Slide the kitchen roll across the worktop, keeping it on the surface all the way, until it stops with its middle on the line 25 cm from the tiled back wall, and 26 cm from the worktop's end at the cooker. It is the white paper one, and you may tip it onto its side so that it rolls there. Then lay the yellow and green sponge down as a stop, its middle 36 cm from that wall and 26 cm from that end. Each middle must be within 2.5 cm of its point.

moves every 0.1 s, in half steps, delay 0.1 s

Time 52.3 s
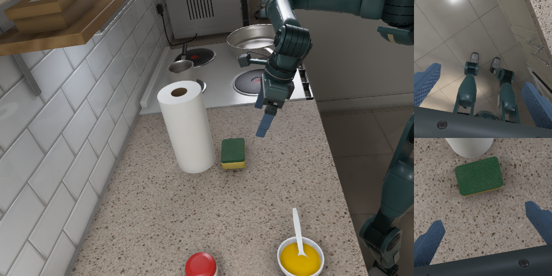C538 R511625421462593504510500600110e540573493 L591599326501600500437500577110e653557286

done
